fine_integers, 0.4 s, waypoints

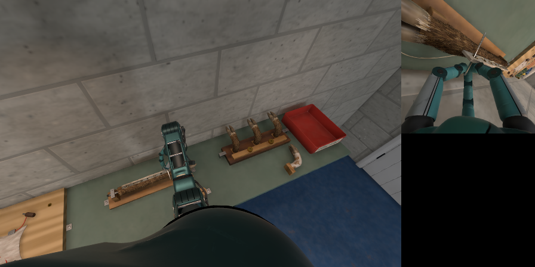R 412 291 99, -34 41 -85, -61 59 53, 2, tips 0 -11 153, 8 5 153, -7 4 153. Base. Head 17 54. Camera 100 22 860, 56 17 -81, 30 -96 0
41162,29068,9943,10910,-26579,-7894,201,0,-1058,15278,783,452,15265,-718,414,15296,0,0,0,3001,9399

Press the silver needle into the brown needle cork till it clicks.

41164,29068,9945,10885,-26588,-7873,403,0,-1575,15276,765,441,15188,-591,357,15242,-8,0,0,2995,9401
